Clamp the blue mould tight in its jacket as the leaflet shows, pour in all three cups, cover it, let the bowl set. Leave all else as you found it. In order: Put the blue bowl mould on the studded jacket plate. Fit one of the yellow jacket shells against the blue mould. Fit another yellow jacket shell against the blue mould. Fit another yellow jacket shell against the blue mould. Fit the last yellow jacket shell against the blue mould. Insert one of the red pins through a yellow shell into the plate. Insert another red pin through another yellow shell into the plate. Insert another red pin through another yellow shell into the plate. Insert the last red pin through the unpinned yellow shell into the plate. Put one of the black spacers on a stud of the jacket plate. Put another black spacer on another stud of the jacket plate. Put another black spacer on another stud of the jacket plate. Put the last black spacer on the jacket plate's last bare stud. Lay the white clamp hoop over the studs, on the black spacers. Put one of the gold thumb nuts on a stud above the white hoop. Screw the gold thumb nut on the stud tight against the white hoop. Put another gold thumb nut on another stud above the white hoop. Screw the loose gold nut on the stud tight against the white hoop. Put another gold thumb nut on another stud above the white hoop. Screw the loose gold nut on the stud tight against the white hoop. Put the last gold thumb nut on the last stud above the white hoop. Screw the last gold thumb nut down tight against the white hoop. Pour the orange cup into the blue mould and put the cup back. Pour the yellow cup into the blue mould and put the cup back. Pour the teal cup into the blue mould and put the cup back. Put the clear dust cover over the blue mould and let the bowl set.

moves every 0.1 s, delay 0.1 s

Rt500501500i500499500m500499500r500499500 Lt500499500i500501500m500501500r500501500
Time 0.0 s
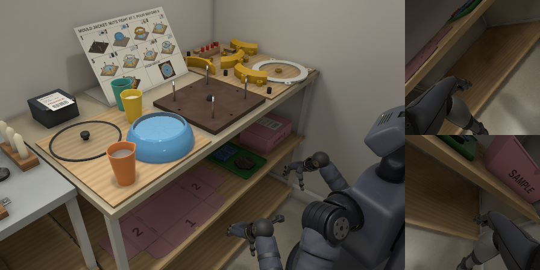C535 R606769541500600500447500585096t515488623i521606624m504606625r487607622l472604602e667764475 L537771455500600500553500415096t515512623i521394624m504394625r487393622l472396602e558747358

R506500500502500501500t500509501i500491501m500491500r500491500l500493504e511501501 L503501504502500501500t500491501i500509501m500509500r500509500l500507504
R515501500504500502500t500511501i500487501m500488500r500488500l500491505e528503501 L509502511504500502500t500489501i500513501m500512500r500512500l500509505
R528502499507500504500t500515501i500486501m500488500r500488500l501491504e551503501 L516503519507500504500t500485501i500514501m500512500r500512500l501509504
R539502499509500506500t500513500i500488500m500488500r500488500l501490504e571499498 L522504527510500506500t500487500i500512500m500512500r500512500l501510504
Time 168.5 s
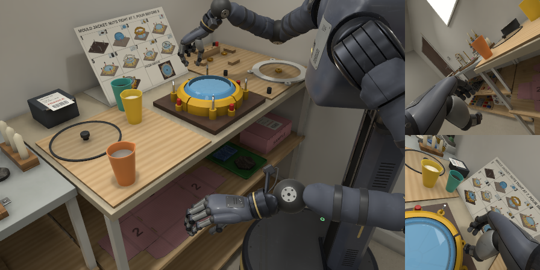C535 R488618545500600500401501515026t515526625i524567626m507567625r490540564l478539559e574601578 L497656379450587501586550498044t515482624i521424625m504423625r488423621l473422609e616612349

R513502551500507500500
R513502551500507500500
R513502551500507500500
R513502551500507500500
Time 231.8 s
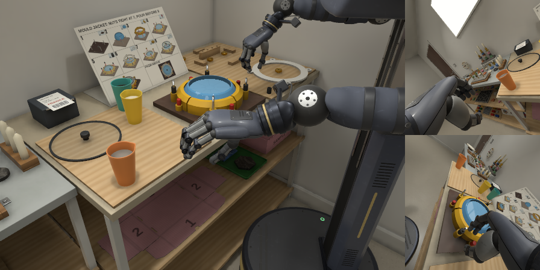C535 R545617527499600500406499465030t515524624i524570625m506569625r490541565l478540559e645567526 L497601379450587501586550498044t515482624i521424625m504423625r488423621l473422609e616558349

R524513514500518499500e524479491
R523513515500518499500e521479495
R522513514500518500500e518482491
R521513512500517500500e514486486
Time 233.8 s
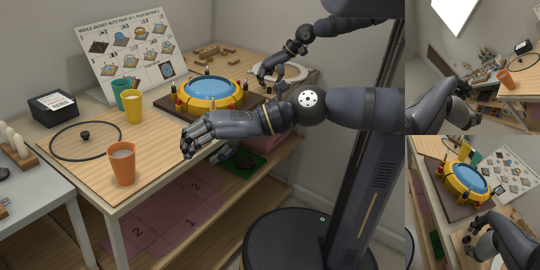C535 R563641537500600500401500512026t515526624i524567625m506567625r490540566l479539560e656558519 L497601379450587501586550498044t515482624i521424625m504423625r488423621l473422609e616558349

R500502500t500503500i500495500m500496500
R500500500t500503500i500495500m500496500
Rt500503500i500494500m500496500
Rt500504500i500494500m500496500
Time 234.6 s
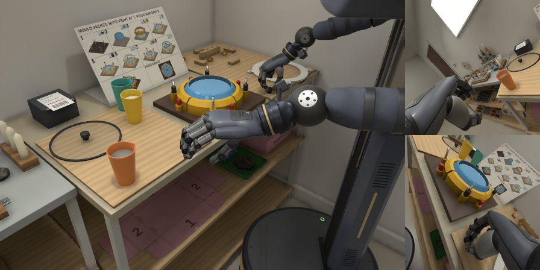C535 R563643537500600500401500512013t515530625i524558626m506558625r490540566l479539560e656559519 L497601379450587501586550498044t515482624i521424625m504423625r488423621l473422609e616558349

Rt501509498i499496499m500499499r500500499l500500499
R500498500m500500499r500500497l500500497
R500489500m500498499l501500497
R499477499m500497498r500500497
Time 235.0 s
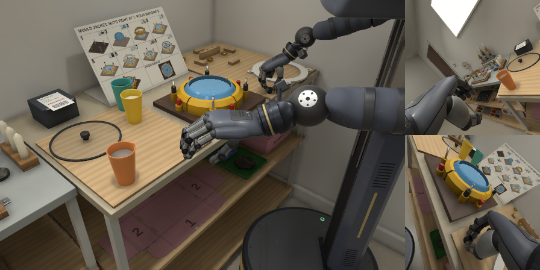C535 R563642537500600500401500512011t515532624i523558625m506558625r490540565l479539559e656558519 L497601379450587501586550498044t515482624i521424625m504423625r488423621l473422609e616558349

R496467496t500508498i499495498m500496498r500500497l501501497e508491501
R492462492e506491505
R484462486500497500500t501509498i499494498r500500497l500500498e500499503
R477467480500494500500r500500497l500500498e492510500
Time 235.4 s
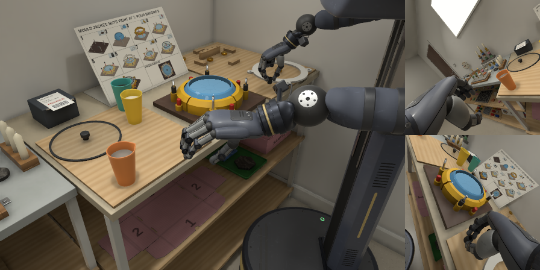C535 R561629536500600500401500512011t514532624i523558625m506557624r491540561l479540555e659555520 L497601379450586501586550498044t515482624i521424625m504423625r488423621l473422609e616558349

R470475473500493500500l500500498e482521499
R464482468500491500500t501509497r499501497l500501498e473529499
R461487465499491500500t501510497e466531507
R461491465499491500500l500501499e462530512
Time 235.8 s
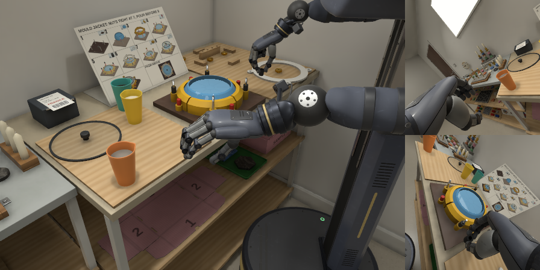C535 R549618525500600501400500501010t514532624i523558625m506557624r490540558l479540553e652563519 L497601379450586501586550498044t515482624i521424625m504423625r488423621l473422609e616558349

R462493466500491500500i499493498r500501499l500501499e458529506
R461492465500491500500t502511497m500496499e455528500
R461492464499491500500i499492498r500501499l500501499e451525507
R461492464499491500500r500501499e449522505
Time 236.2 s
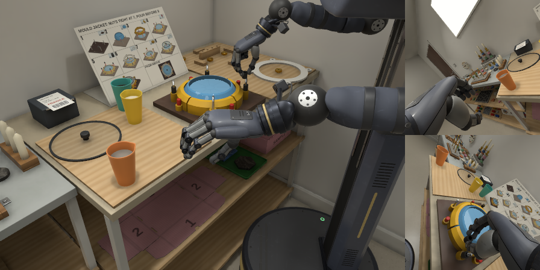C535 R531614509500600500401500487010t514533624i524558625m506557624r490542557l478541551e634576522 L497601379450587501586550498044t515482624i521424625m504423625r488423621l473422609e616558349

R461492465500492500500m499496498e447518505
R462493466500492500500e447513505
R466500470500492501500e454509504
R473507475499493501500e463504507
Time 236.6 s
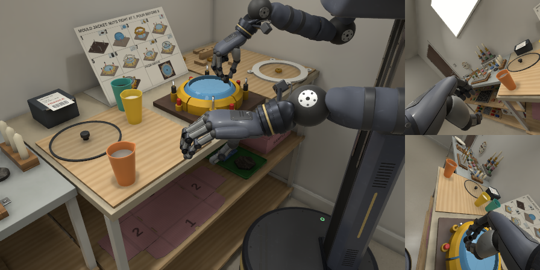C535 R516611496500600500403500476010t515533624i524558626m506556625r490542556l478542551e610584524 L497601379450587501586550498044t515482624i521424625m504423625r488423621l473422609e616558349

R484514485499496500500e480501507
R494518494e495500502
R499512499
R501504500
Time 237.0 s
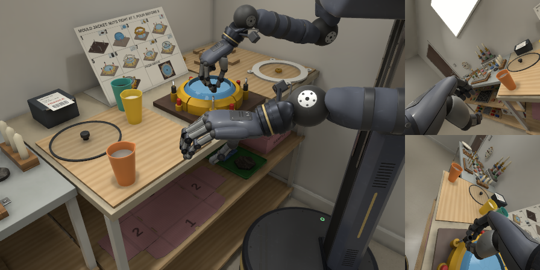C535 R506616487500600500405500469009t515533624i524558626m506555624r490542556l478542551e600585526 L497601379450587501587550498044t515482624i521424625m504423625r488423621l473422609e616558349

hold
Rt502511497i498491497m500498500
hold
hold
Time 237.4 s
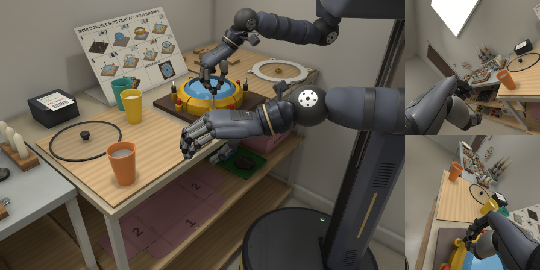C535 R506617486500600500405500469009t514533624i524558626m506555624r490542556l478542551e600585526 L497601379450587501586550498044t515482624i521424625m504423625r488423621l473422609e616558349

hold
R498503500
R497507501
R497508500
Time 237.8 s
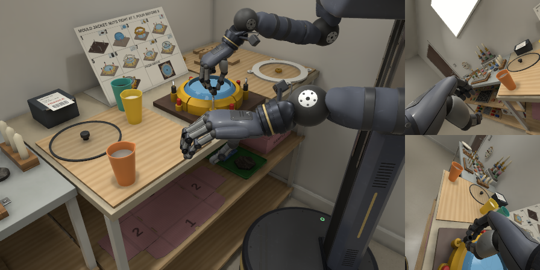C535 R506618487500600500405500469009t514533624i524558626m506556625r490542556l478542551e600585526 L497601379450587501586550498044t515482624i521424625m504423625r488423621l473422609e616558349

R499508500
hold
hold
hold
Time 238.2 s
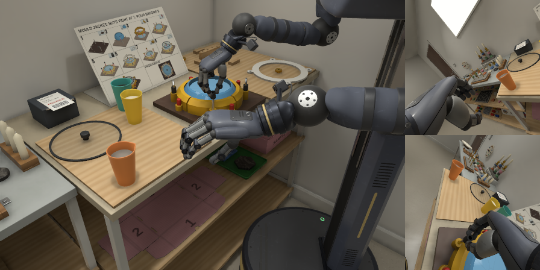C535 R505621487500600500405500469009t514533624i524558626m506556625r490542556l478542551e600585526 L497601379450587501586550498044t515482624i521424625m504423625r488423621l473422609e616558349

R500507501
R500514500
R500517500
R500517500t502508498i498493497m500499499
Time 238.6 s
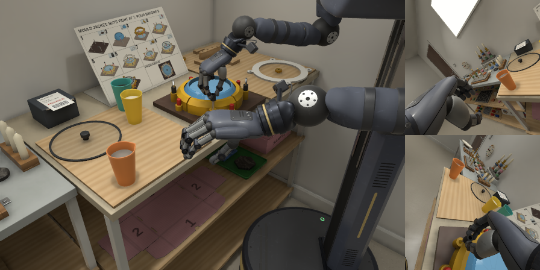C535 R505624487500600500405500469009t514533624i524558626m506555625r490542556l478542551e601585526 L497601379450587501586550498044t515482624i521424625m504423625r488423621l473422609e616558349

R500517500t501503499i499498499
R500515500t500499500i500501500m500501500
R500509500t500498500i500502500m500503500
Rt500497500i500503500m500504500
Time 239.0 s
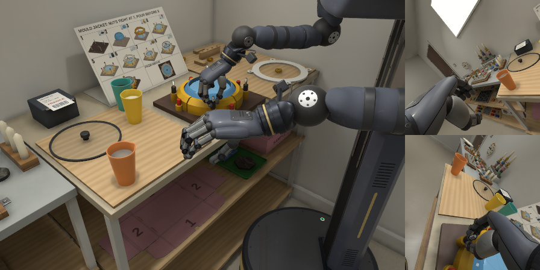C535 R505630487500600500405500469010t515532624i524558626m506555624r490542556l478542551e602585525 L497601379450587501586550498044t515482624i521424625m504423625r488423621l473422609e616558349

Rt500496500i500504500m500505500
Rt500495500i500508500m500508501r500500503l500498504
Rt500498500i500506500m500507501r500499504l500499503
Rr500498507l501498506
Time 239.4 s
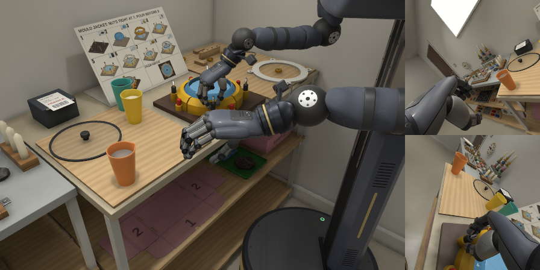C535 R505631487500600500405500469020t514527624i524564626m506562625r490542556l478541551e602585525 L497601379450587501586550498044t515482624i521424625m504423625r488423621l473422609e616558349

R500495500t501500500m501502500r500500504
R500485500r500500504l500500503
R500474501i499499500r500500502l500500502
R500466502r500500502l500500502
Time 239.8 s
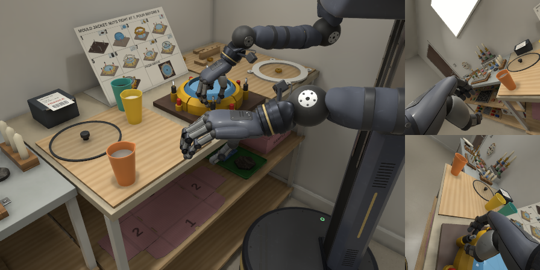C535 R505629486500600500405500469025t515527624i524567626m506566625r490541563l479540557e602585526 L497601379450587501586550498044t515482624i521424625m504423625r488423621l473422609e616558349

R504467509500502500500t500494500i500506500m500507500r500500502
R511478524500507500500t500491500i500510500m500510500r500499501
R519490538500511500500r500499501
R523498545500513500500
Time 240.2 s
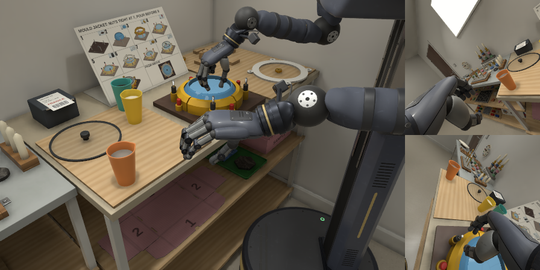C535 R507616491500600500404500473035t515522624i524572626m507572625r490541565l478540559e603584528 L497601379450587501587550498044t515482624i521424625m504423625r488423621l473422609e616558349

R524501548500514500500t500498500
R524502548500514500500
R523502548500514499500
R523503548501513499500
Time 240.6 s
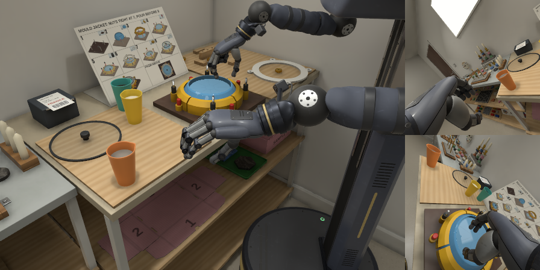C535 R517615509499600499400499491044t515518624i524577626m507577625r490540566l478540559e619579535 L497601379450586501586550498044t515482624i521424625m504423625r488423621l473422609e616558349

R524503548501513500500
R524502548500514500500
R525504546500514500500
R528508544501514500500
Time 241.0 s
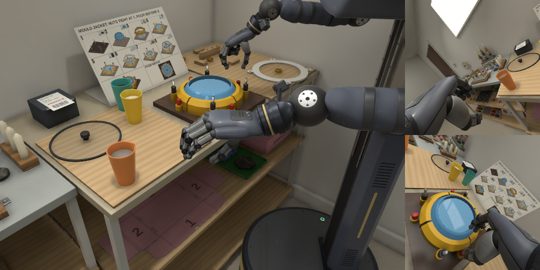C535 R528617533500600499401500514044t515517624i524577626m507577625r490540566l478540559e632572539 L497601379450587501586550498044t515482624i521424625m504423625r488423621l473422609e616558349

R532512540501513500500
R535517535500511500500
R538521530500510499500
R539524526501509499500
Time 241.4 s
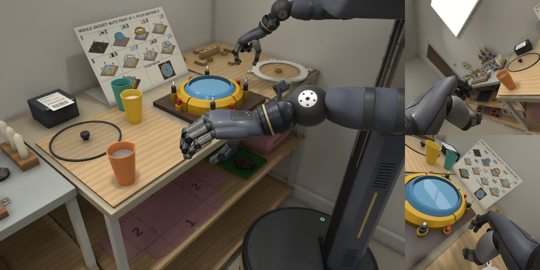C535 R542622551499600499406500533044t515517624i524577626m507577625r490540566l478540559e645564538 L497601379450587501586550498044t515482624i521424625m504423625r488423621l473422609e616558349

R537523522501508500500
R529518516500506500500
R518512511500504500500
R508506505
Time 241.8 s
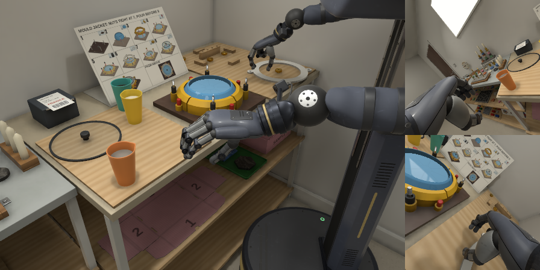C535 R558631560500600500410500544044t515517624i524577626m507577625r490540566l478540559e654557533 L497601379450586501586550498044t515482624i521424625m504423625r488423621l473422609e616558349

R502502501
hold
hold
B500500497
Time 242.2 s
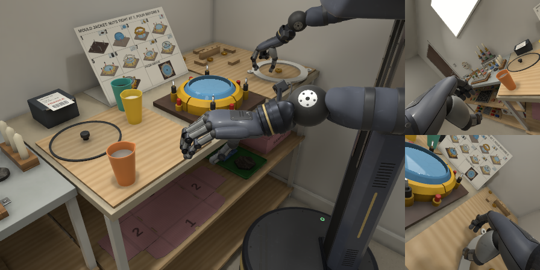C535 R560633562500600500411500545044t515517624i524577626m507577625r490540566l478540559e654556532 L497601379450587501586550498044t515482624i521424625m504423625r488423621l473422609e616558349

B500500487
B500500470
R501500500 L499500501 B500500454
R501500501 B500500442
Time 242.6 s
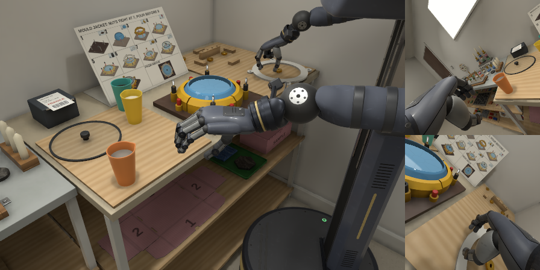C535 R566632564500600500414500550044t515517624i524577626m507577625r490540566l478540559e658557530 L493601385450586504586550493044t515482624i521424625m504423625r488423621l473422609e612558349

R501500501500501500500 B500500435
B500500434
B500500438
B500500447
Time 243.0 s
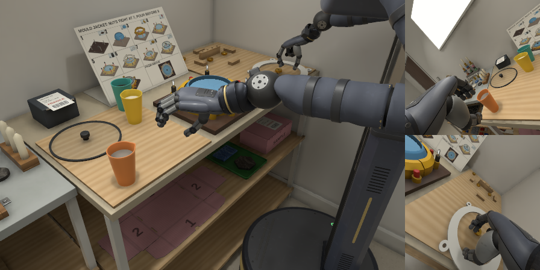C535 R589632569500600500425500567044t515517624i524577626m507577625r490540566l478540559e671557518 L482601408452587514583550476044t515482624i521424625m504423625r488423621l473422609e592558349

B500500460
B500500477
R499500500
R499500500500499500500 L501500499
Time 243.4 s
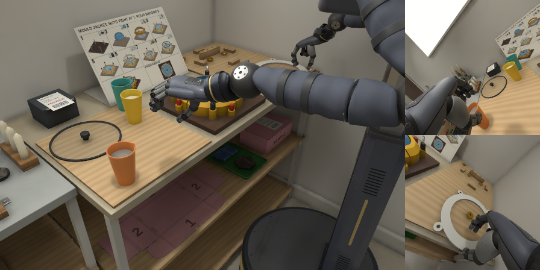C535 R601633570500600500433500574044t515517624i524577626m507577625r490540566l478540559e679557509 L478601421453587519580550468044t515482624i521424625m504423625r488423621l473422609e579558351

hold
L500500499
hold
hold
R501510499
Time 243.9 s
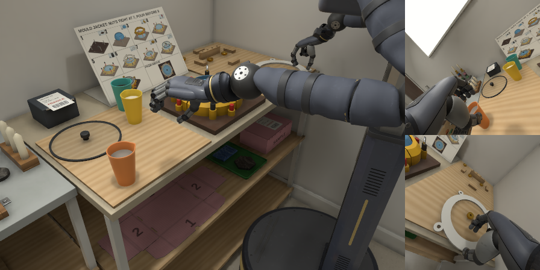C535 R601633570500600500432500573044t515517624i524577626m507577625r490540566l478540559e679556509 L478601420453587519580550468044t515482624i521424625m504423625r488423621l473422609e579558351

R502520499
R501522500
R501520500t500503500i500497500m500497500
R502516498t501509499i500494499m500496499
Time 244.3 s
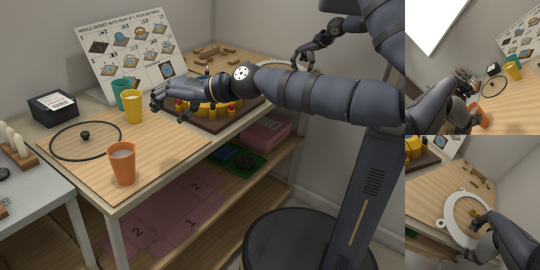C535 R601639570500600500432500573044t515517624i524577626m507577625r490540566l478540559e677559509 L478601420453587519580550468044t515482624i521424625m504423625r488423621l473422609e579558351

R504511495t500502500i500497500m500497500
R506505493t501511498i500494499m500494499r500500499
R508502491t499497500i500501500m500500501r500500501
R509501490t499497501
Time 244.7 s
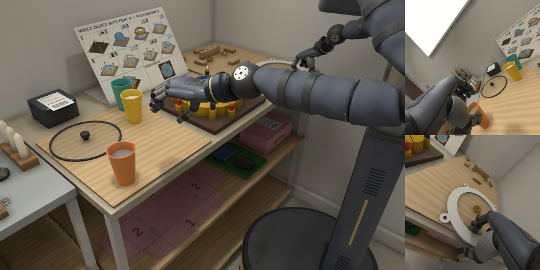C535 R603644568499600500432500573034t516523624i524573626m507572625r490540566l478540559e676560507 L478601420453587519580550468044t515482624i521424625m504423625r488423621l473422609e579558351

R509500491t499494501r500500501
R509500491i500501500m500501500
R508501491
R505502495
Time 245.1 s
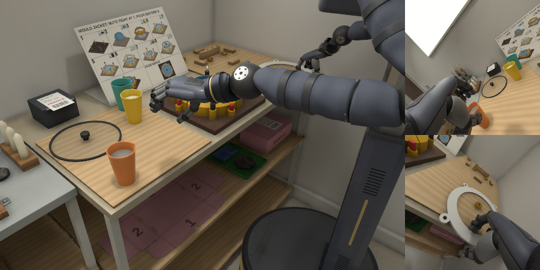C535 R607644564500600500432500573038t515520624i524574625m507573626r490540566l478540559e679557504 L478601420453587519580550468044t515482624i521424625m504423625r488423621l473422609e579558351

R502503498t500504500m500495500
R500503500t500505500
R499502500t500505500m500497500
R500501500t500504500m500501499
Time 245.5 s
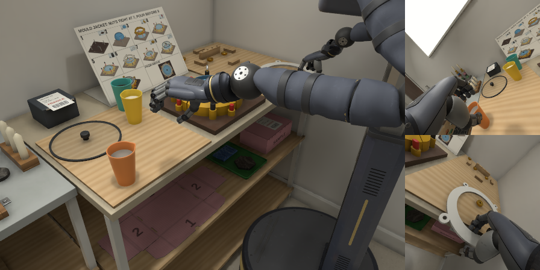C535 R608645562500600500432500573034t515523624i524574625m507570626r490540566l478540559e679556502 L478601420453587519580550468044t515482624i521424625m504423625r488423621l473422609e579558351

Rt500504500
hold
Rt500503500m500501500
Rt500503500
Rt500503500
Rt500499500
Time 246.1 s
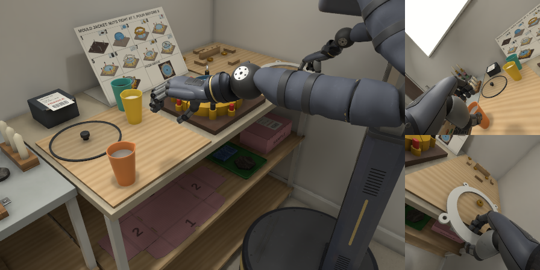C535 R608646562500600500432500573029t515529624i524574625m507572625r490540566l478540559e679557502 L478601420453587519580550468044t515482624i521424625m504423625r488423621l473422609e579558351

Rt501508497i500495499m499496499r500500498
Rt502521493i499489498m499490497r500500497l501500498
Rt504533486i498483496m499483494
Rt504531486i498483496r500500497l501500497
Rt503531486m500483494r500500497
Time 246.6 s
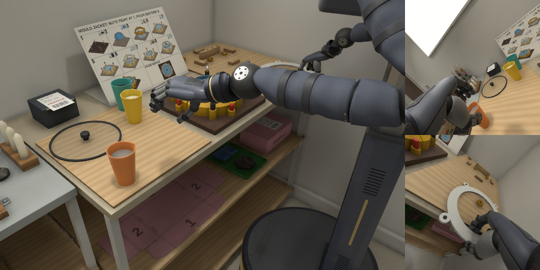C535 R608646562500600500432500573023t515533623i523571625m506570625r490540564l479540558e679557502 L478601420453587519580550468044t515482624i521424625m504423625r488423621l473422609e579558351

Rr500500497l500500498
Rr500500497l500500498
Rr500500497l500500498
hold
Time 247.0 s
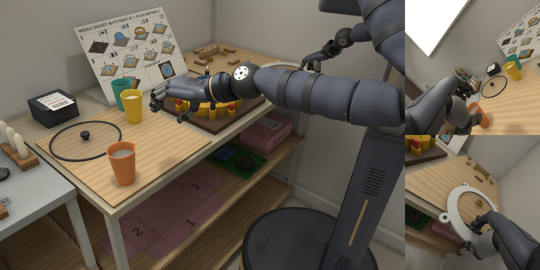C535 R608646562500600500432500573022t516533624i523571625m507569625r490540560l479540555e679557502 L478601420453587519580550468044t515482624i521424625m504423625r488423621l473422609e579558351

Rr500501498l500501498
R500497500502500502500
R500494499505500504500
R501490499505500505500r499501499l500501499
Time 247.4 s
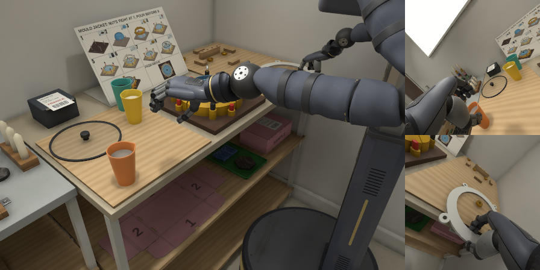C535 R608645563498600502432497573022t516533623i523571625m507570625r491541558l479541552e679556502 L478601420453587519580550468044t515482624i521424625m504423625r488423621l473422609e579558351

R501485499505500504500
R500480500
R500478500501500501500i498482495m498481492r500501499l500501499
R500480500t502513494i499491497m499492497
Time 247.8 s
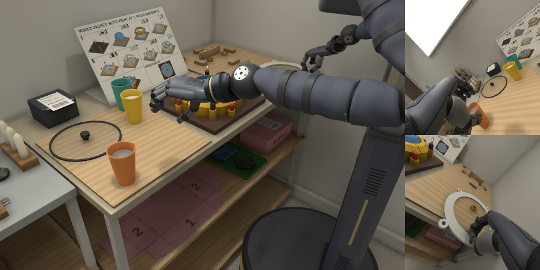C535 R608639562493599508433490573000t517552616i522560623m506559621r490541557l478541552e680554497 L478601420453586519580550468044t515482624i521424625m504423625r488423621l473422609e579558351

R500483500r500501499l500500499
R500490500t498484509i501503503m501504505r500498510l501497509
Rt498485508m501503505l501497509
Rt498488507i501500502m501502504
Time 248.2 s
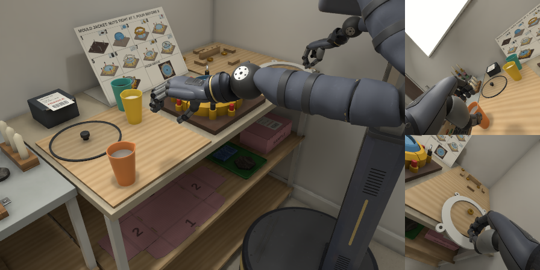C535 R608632562493599508433490573000t517550620i523562625m506557623r490540561l479540555e683550496 L478601420453587519580550468044t515482624i521424625m504423625r488423621l473422609e579558351

R500500500t499498502i501496500m500497501
Rt500499501i500496500m499500500
R499501501498500499500t500485500i500506500m500510500
R498502502496500496500t500479500i500513500m500516500
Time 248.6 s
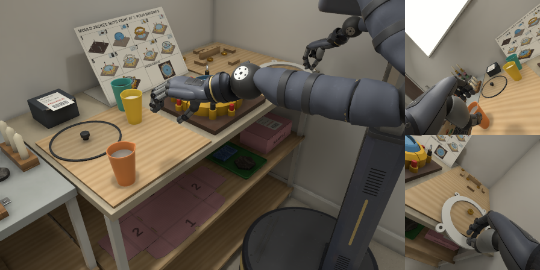C535 R608632562493600507433490573003t515541625i524559626m506558625r490540566l479539560e683550496 L478601420453587519580550468044t515482624i521424625m504423625r488423621l473422609e579558351

R496503503493501494500
R494504503491502492500
R494505504489501490500
R494505504488501489500i500501500
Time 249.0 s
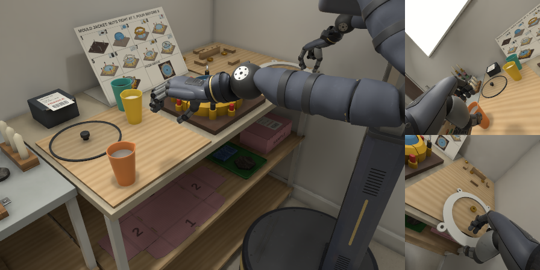C535 R606634563503600496434505575036t515521624i524572626m506573625r490540566l479539560e682553503 L478601420453586519580550468044t515482624i521424625m504423625r488423621l473422609e579558351

R494505505488501489500
R494505505489502490500
R495504504491501492500
R496502502493500494500
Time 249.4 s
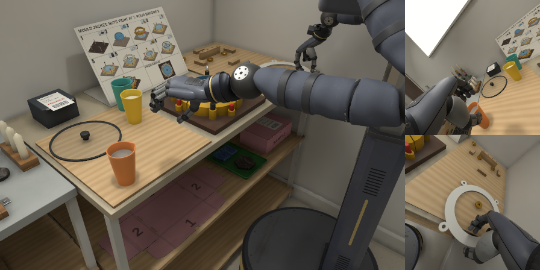C535 R604636564518596479438528573037t515521624i524573626m506573625r490540566l479539560e678558517 L478601420453587519580550468044t515482624i521424625m504423625r488423621l473422609e579558351

R498504501496500496500
R500510500
R501514499
R501514498
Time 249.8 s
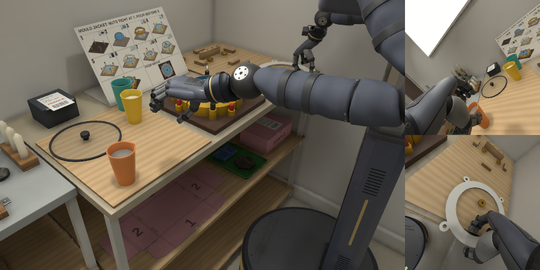C535 R604639565523594474439535571037t515521624i524573626m506573625r490540566l479539560e675560522 L478601420453587519580550468044t515482624i521424625m504423625r488423621l473422609e579558351

R503509496
R506504493
R508502491
R509502490
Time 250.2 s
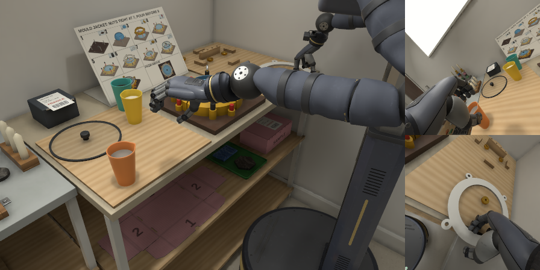C535 R605642562522594474439534571037t515521624i524573626m506573625r490540566l479539560e675561520 L478601420453587519580550468044t515482624i521424625m504423625r488423621l473422609e579558351

R509503490
R507504491
R504506495
R502508498
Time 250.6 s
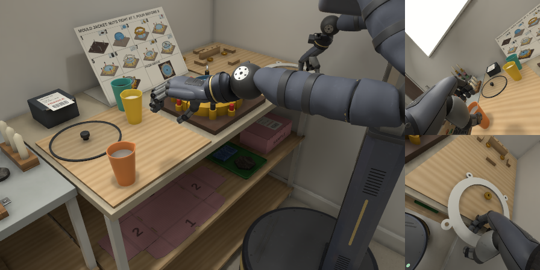C535 R609644559522594474439534571037t515521624i524573626m506573625r490540566l479539560e677559516 L478601420453586519580550468044t515482624i521424625m504423625r488423621l473422609e579558351

R500506500
R500502500
hold
Rt500506500i500494500m500495500
hold
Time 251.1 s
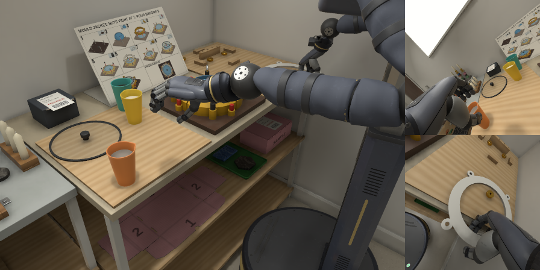C535 R609646558522594474439534571037t515521624i524573626m506573625r490540566l479539560e676560516 L478601420453587519580550468044t515482624i521424625m504423625r488423621l473422609e579558351

Ri500494500m500500499
Rt500505500i500494500m500502500
Rt500504500i500499500m500503500
Rt500505500
